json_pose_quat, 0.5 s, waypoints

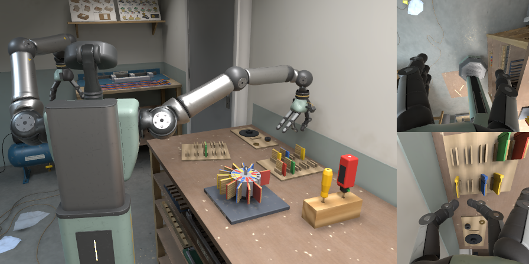R 281 -877 166, 0 -2 -100, -25 97 -2, 15, tips 0 -17 145, 23 103 129, 0 16 147, -23 103 129. L 611 239 276, 0 0 -100, 0 -100 0, 126, tips 0 76 145, 23 -74 147, 0 -74 147, -23 -74 147. Base. Camera -1068 -259 678, 93 -10 -35, -11 -99 -1
{"right": {"position": [0.281, -0.877, 0.166], "rotation": [0.000, -0.128, 0.992, -0.012], "gripper": 0.015, "thumb": [0.000, -0.017, 0.145], "index": [0.023, 0.103, 0.129], "middle": [0.000, 0.016, 0.147], "ring": [-0.023, 0.103, 0.129]}, "left": {"position": [0.611, 0.239, 0.276], "rotation": [0.001, 1.000, 0.000, 0.000], "gripper": 0.126, "thumb": [0.000, 0.076, 0.145], "index": [0.023, -0.074, 0.147], "middle": [0.000, -0.074, 0.147], "ring": [-0.023, -0.074, 0.147]}, "base": [0.000, 0.000, 0.000]}

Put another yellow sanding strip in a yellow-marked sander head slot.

{"right": {"position": [0.275, -0.880, 0.163], "rotation": [0.003, -0.128, 0.992, -0.011], "middle": [0.000, 0.016, 0.146]}, "left": {"position": [0.604, 0.234, 0.279], "rotation": [0.000, 1.000, 0.000, -0.001]}, "base": [0.009, 0.001, 0.030]}
